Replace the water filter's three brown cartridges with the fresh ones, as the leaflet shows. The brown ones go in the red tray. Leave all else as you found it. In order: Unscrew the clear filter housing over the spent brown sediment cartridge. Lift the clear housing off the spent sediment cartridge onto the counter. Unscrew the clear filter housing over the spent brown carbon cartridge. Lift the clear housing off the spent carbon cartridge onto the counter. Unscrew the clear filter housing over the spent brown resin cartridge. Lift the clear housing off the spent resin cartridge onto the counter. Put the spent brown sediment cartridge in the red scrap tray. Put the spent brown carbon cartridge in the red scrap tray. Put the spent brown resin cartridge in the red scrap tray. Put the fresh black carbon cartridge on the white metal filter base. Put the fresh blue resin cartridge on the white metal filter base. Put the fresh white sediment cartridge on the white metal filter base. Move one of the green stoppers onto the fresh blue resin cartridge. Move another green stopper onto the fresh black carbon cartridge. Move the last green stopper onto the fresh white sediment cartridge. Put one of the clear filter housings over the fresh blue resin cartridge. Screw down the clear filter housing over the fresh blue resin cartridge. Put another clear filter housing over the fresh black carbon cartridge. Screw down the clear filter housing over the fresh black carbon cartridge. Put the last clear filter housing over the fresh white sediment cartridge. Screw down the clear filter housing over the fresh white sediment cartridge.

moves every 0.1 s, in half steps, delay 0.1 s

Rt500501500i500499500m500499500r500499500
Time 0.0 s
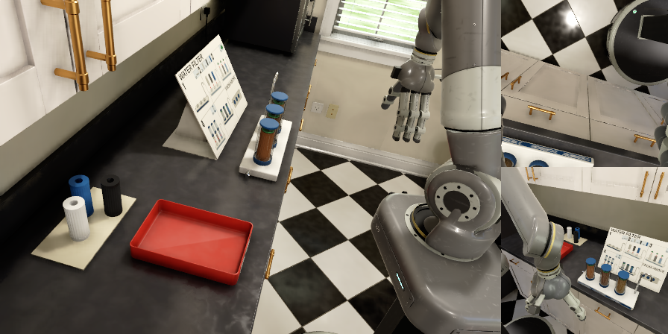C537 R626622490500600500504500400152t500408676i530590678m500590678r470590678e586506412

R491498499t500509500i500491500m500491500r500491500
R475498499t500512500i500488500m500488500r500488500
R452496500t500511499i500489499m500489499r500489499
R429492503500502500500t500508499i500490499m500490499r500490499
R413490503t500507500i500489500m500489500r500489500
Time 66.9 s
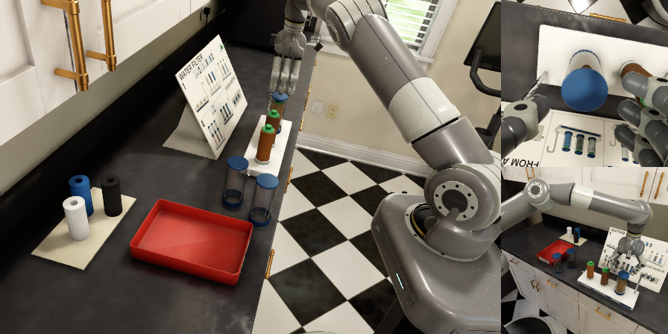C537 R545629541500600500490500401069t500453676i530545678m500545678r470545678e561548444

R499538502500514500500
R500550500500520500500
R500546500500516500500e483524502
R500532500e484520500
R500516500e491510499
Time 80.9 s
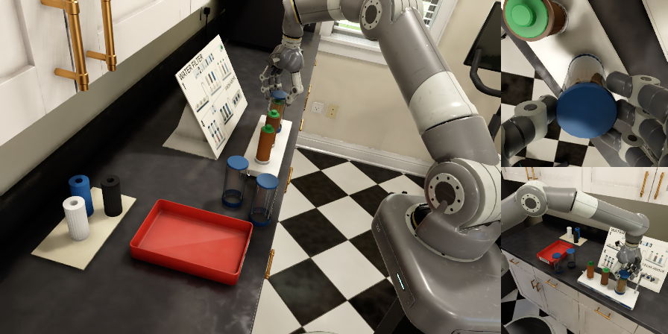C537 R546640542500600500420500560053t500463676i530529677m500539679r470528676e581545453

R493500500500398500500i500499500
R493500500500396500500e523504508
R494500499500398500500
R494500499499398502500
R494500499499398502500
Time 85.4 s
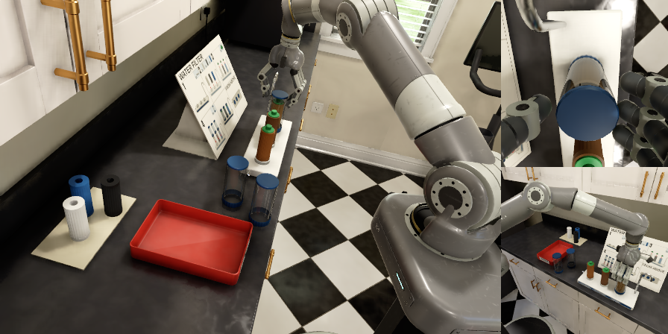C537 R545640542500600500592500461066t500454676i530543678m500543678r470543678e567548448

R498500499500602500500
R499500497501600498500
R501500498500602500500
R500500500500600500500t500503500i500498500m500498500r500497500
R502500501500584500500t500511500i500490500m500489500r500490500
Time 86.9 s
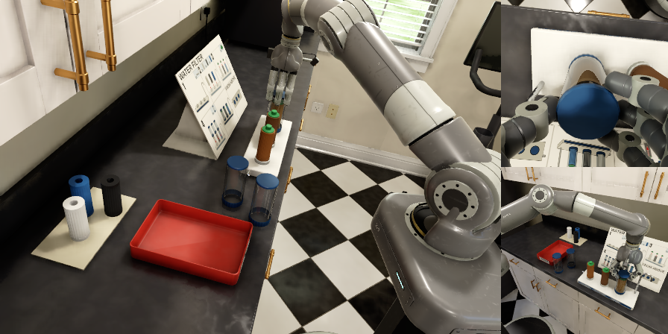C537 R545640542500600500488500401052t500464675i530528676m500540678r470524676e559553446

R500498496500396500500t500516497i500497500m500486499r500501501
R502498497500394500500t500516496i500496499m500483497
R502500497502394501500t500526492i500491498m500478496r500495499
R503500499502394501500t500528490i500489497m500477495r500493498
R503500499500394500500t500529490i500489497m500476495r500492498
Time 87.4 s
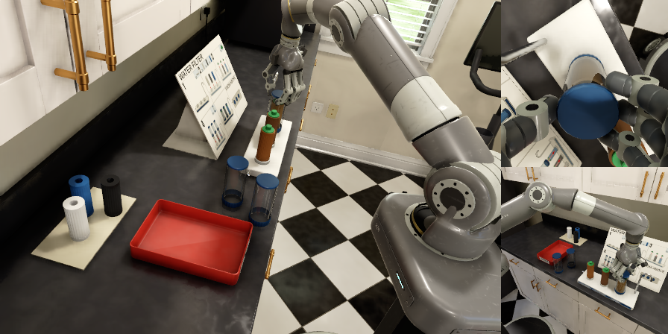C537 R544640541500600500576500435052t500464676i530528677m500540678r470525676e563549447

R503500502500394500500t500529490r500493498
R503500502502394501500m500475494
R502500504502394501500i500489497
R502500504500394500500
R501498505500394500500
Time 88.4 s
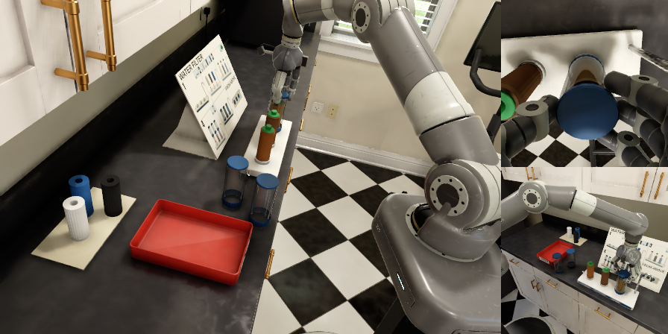C537 R546640541501600500523500597052t500464676i530527677m500539678r470523676e575545451

R495500509499398502500e528506511
R493498508499398502500
R494498506500400500500
R493498505500400500500
R491498504499398502500
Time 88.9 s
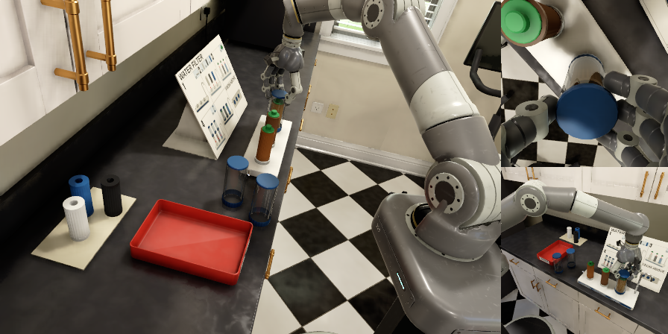C537 R546640541501600500432500574052t500464676i530527677m500539678r470523676e581545453

R492496502499398502500
R492496502500400500500
R491496499500400500500
R492494498500400500500
R492494498499400502500
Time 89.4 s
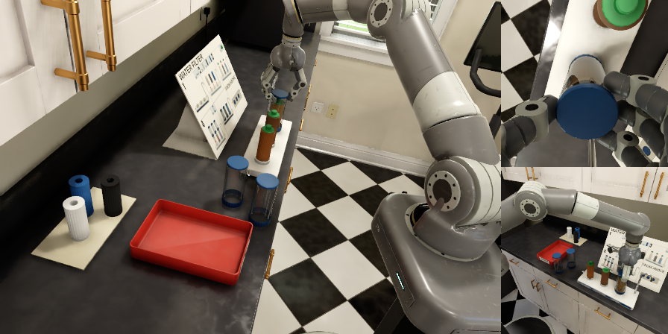C537 R546640542500600500401500485052t500464676i530527677m500539678r470523676e585546455

R492494498500398500500
R495492497500398500500
R496492495500400500500e521504507
R496494495500404500500e530510512
R498494496500420500500
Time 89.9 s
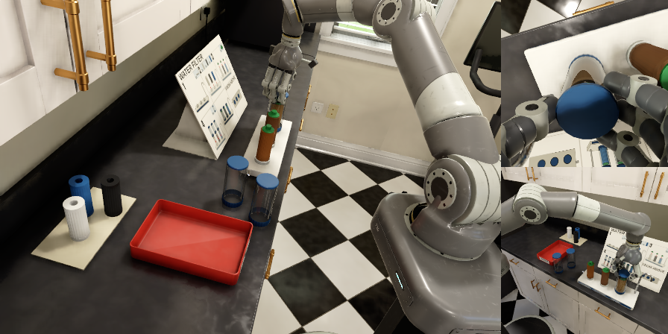C537 R545639542500600500456500410052t500464676i530527677m500539678r470523676e590547457

R499494497500440500500
R498496499500470500500
R500498500500492500500
hold
hold
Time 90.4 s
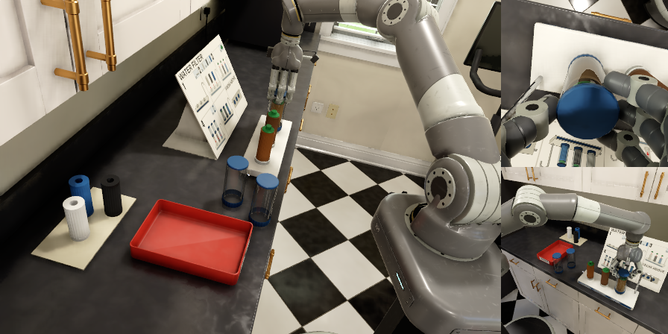C537 R545639542500600500492500400052t500464676i530527677m500540678r470523676e593548458

R500500500
hold
R500488500
R500472500
R501448498500508500500
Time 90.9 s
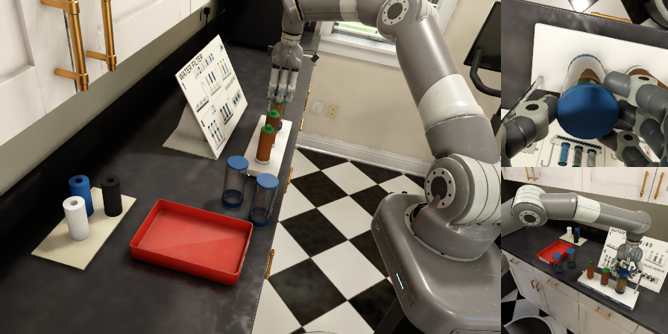C537 R545637542500600500492500400052t500465676i530527677m500540678r470523676e593548458

R501422498500520500500
R498404499500536500500
R498398499500552500500
R499406497500558500500
R503418495500554500500
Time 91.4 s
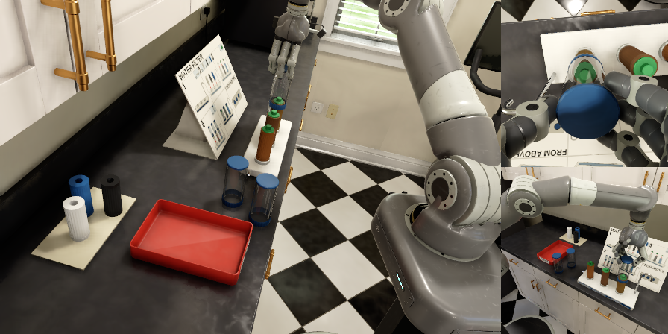C537 R545614542500600501460500408052t500465676i530527677m500540678r470523676e590542454

R505442475498554499500e506470481
R510466450498558499500e524442463
R516486428500566500500e521418439
R517496415500574500500e501410418
R517502410498580499500e490420413
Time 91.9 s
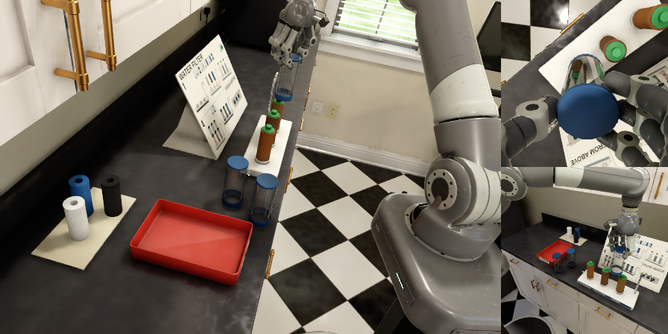C537 R548603529500600501415500447052t500465676i530527677m500540678r470523676e593528444

R515506414497582501500
R514508416499582502500
R512506415500584500500
R502504411498586499500
R494506414498584499500
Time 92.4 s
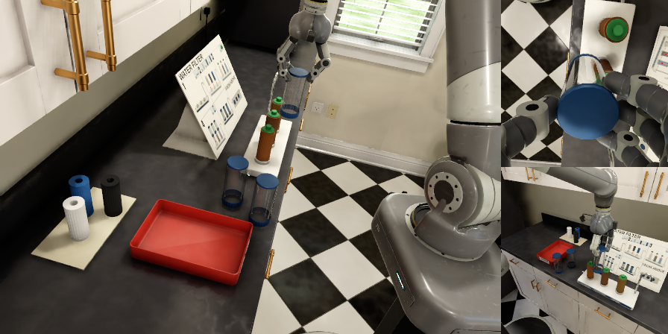C537 R551605505500600501403499525052t500465676i530527677m500540678r470523676e593509421

R490508416498582499500
R487506419497582501500
R481506420497582501500
R477508420498580499500
R473514422500576500500
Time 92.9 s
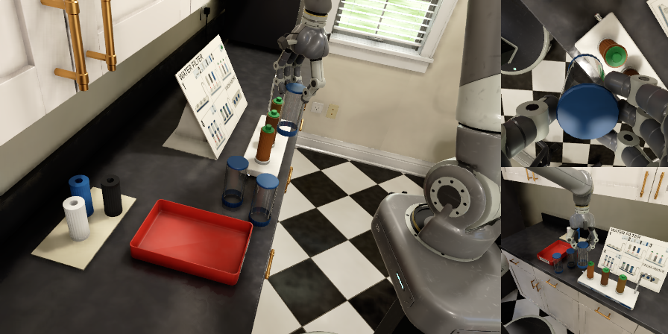C537 R547607482500600500451500587052t500465676i530527677m500540678r470523676e593501404

R471518426500574500500
R474530430498574499500
R476550438497574501500
R479566449499572502500
R484582459500570500500
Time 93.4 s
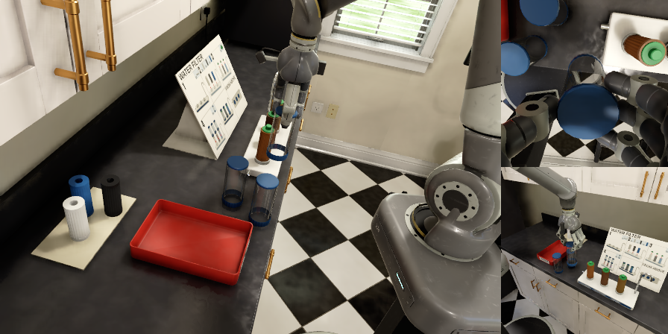C537 R540617463500600500521500598052t500465676i530527677m500540678r470523676e592499395

R489592471500566500500e472514525
R493596484500558500500
R497590494501546503500
R499570497501526503500
R501550498
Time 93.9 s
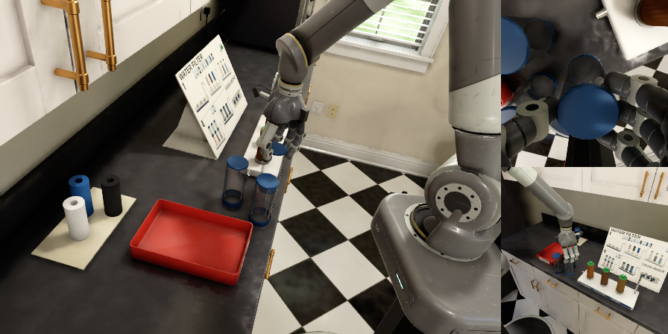C537 R538642457500600500568500573052t500465676i530527677m500540678r470523676e583503402

R502534501502502501500
R502524501
hold
hold
hold
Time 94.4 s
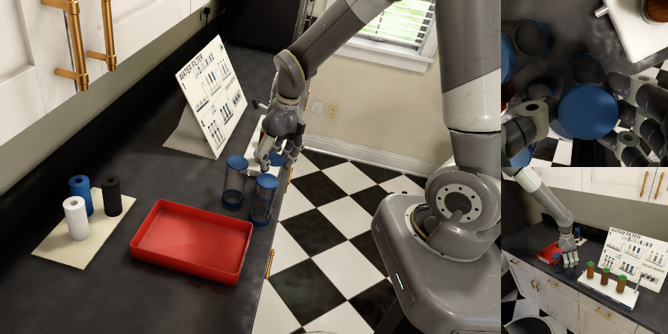C537 R538649457500600500570500572052t500465675i530527677m500540678r470523676e579506406

Rt500519495i500494498m500484497r500497499
R500498500t500505499i500498500m500496500r500499500
Rt500499500i500501500m500501500r500501500
Rt500497500i500502500m500502500r500502500
Rt500497500i500503500m500503500r500503500
Rt500495500i500507500m500505500r500508500
Rt500489500i500517500m500509499r500520501
Ri500514500m500506499
Rt500494500m500501499r500513501
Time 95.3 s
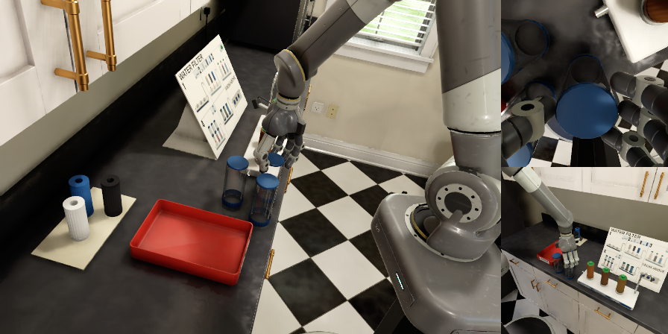C537 R538649457500600500569500572068t500456676i530539678m500548678r470537677e579506406

R500498500m500496500
R500484500
R500468500t500504500i500496500m500496500r500496500
R500454504t500505500i500495501m500495500r500495500
R499446513502502501500t500505500m500495500
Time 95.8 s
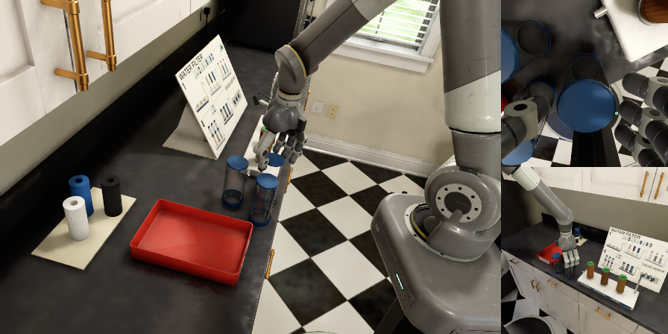C537 R538645457500600500569500572069t500453676i530545677m500545678r470545678e581505404

R497454542506506506500t500505500i500496500m500495500r500496500
R495468569510508510500t500502500i500499500m500499500r500499500
R493480588515510513500t500509498i500495499m500496499r500495499
R492486595516512516500t500503500i500498500m500498500r500499500
R493488593517512514500t500509499i500495500m500495500r500495500
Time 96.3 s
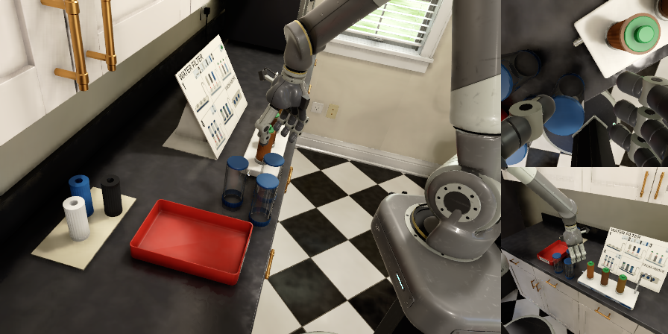C537 R536635471493599508574500568058t500459676i530539678m500540678r470539678e585503402

R493490584516512512500t500497501i500501501m500500501r500501501e502508529
R495494564511508509500i500502500e504508525
R497496542506504506500
R498498520
Rt500499500
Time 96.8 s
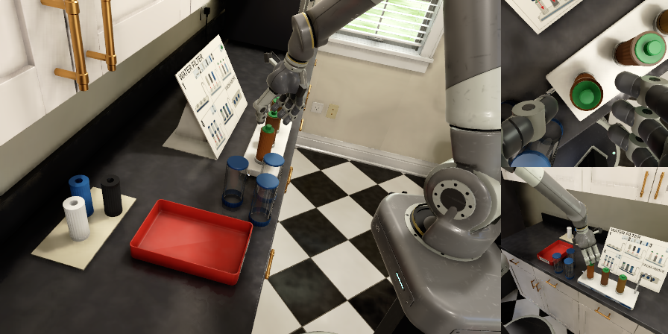C537 R535632492485597520579500561055t500460676i530538678m500538678r470538678e584506409

hold
hold
R500516500
R499536497502500501500
R499556497
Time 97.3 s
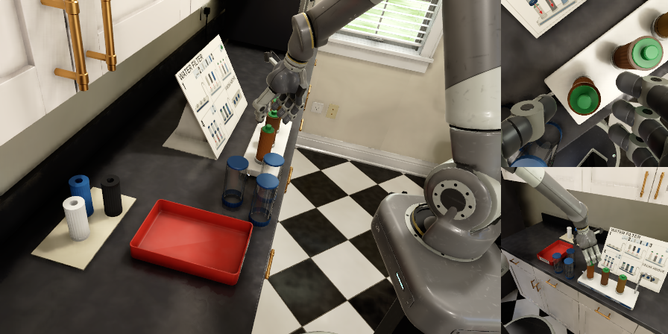C537 R535633492484597520579500561056t500459676i530539678m500539678r470538678e584506410

R501564498
R500554500
R500536500
R500516500
hold
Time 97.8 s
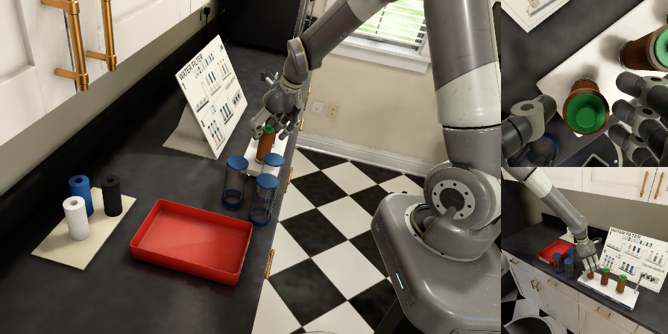C537 R534648492484597521579500561056t500459676i530539678m500539678r470538678e580511417

hold
Rt500504500i500496500m500495500r500495500
Rt500511500i500489500m500489500
R503500499t500510500m500494500r500494500
Rt500505500i500495500m500494500r500494500
R500500500t500504500i500497500m500497500r500494500
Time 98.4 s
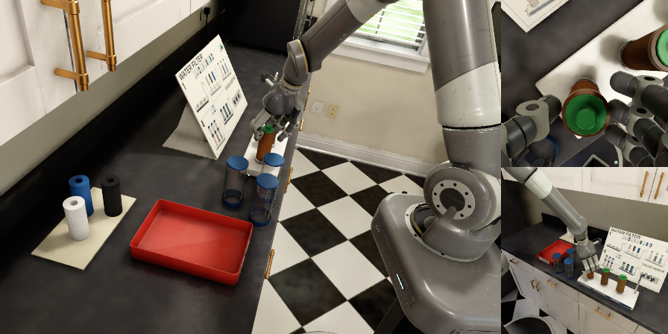C537 R535648492484596521579500561042t500466676i530531678m500531678r470534678e580511417

Rt500503499i500499500m500497499r500499499
Rt500509497i500497499m500495498r500498498
Rt500513496i500495499m500492498r500496499
Rr500496499
Ri500496499m500490497
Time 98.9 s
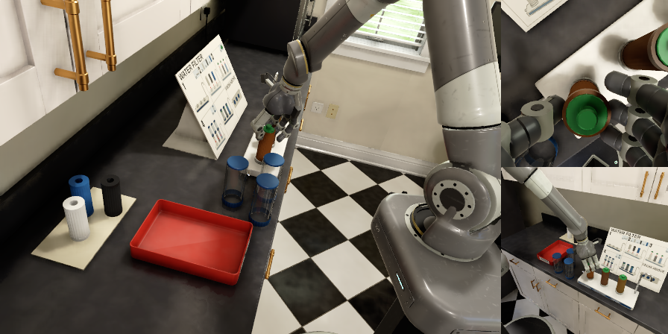C537 R535648492484596521579500561037t500471675i530527677m500532678r470528677e580511417

Rt500509498i500497500m500487497r500497500
Rt500506499m500489498r500499500
Rt500505499i500500501m500490498
R500496500t500502500i500502501m500491499r500502501
R500484500t500501500i500503501m500492499r500503501
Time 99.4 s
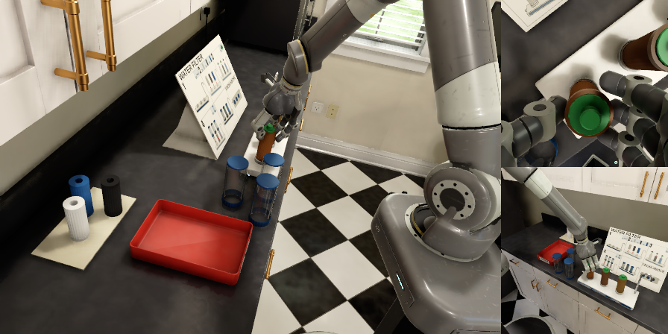C537 R535648492484596521579500561037t500472675i530523677m500533679r470525677e580511417

R498466499t500501500i500503500m500493499r500503501
R494452494t500501500i500503500r500503500
R485448487t500501500
R461462468m500495498r500502500
R438482451t500501499
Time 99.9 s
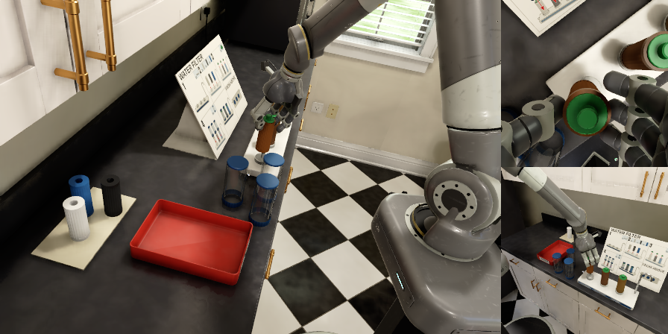C537 R532638490484596521579500561038t500470676i530527678m500532679r470529677e582507411

R422496439
R418502434t500503499m500494499
R418504434500498500500t500506499i500498500m500493499r500498500
R419504433t500509498i500497500m500492499r500497500e469506478
R423504428500498500500i500497499m500492498r500496499
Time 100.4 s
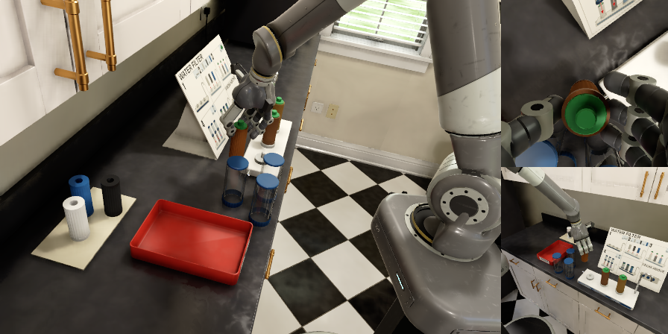C537 R510637472484596521579500561038t500470676i530526678m500531679r470529678e573507403

R428504424
R431506419500498500500t500505499m500492498r500499500
R435506417t500503499i500501500m500493498r500501500
R441504413t500502500i500502501r500502501
R445502411499498502500t500501500r500502501
